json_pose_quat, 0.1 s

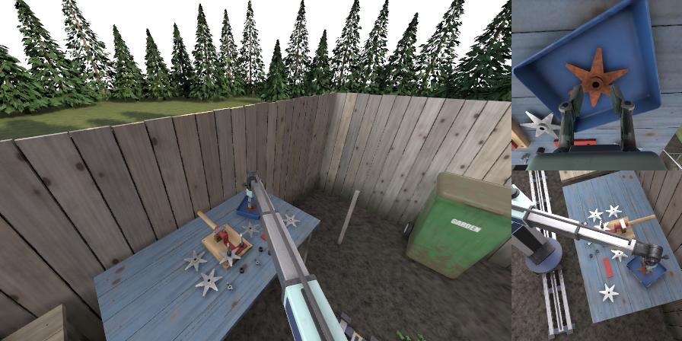R 957 443 47, 0 0 -100, 87 -49 0, 46. Base. Camera 44 193 839, 85 21 -48, 24 -97 0
{"arm": {"position": [0.957, 0.443, 0.047], "rotation": [0.001, -0.864, -0.504, 0.001], "gripper": 0.046}, "base": [0.000, 0.000, 0.000]}

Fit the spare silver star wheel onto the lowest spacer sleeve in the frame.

{"arm": {"position": [0.947, 0.395, 0.075]}}
